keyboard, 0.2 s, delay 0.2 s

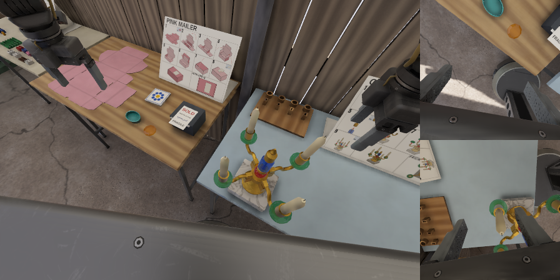R 332 307 223, 2 100 -1, -41 0 -91, 73. L -367 318 403, 0 100 0, 99 0 -12, 110. Base. Camera 634, 0 84 54, 100 0 0

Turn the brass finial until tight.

R> z37
